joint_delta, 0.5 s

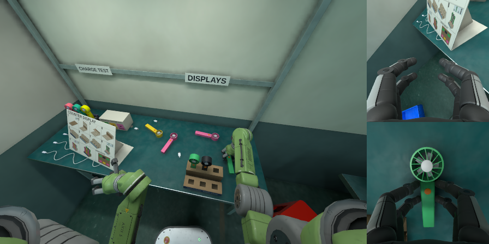R joints 15 -9 69 34 36 -111 117, 523 -316 22, 5 -1 -100, -11 -99 0, 29, tips 18 -23 145, 18 22 145, -18 22 144, -18 -22 145. L joints -17 -28 16 142 -5 -141 159, 322 339 210, 28 77 -58, 59 -61 -53, 45, tips 18 30 147, 18 -31 147, -18 -31 147, -18 31 147. Torso joints 722. Base. Camera 114 -2 772, 71 -1 -70, -2 -100 0

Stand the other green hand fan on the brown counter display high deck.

R500500494501496509496508t500498502i500504502m500504502r500497502 Lt500500500i500500500m500500500r500500500 B500500500
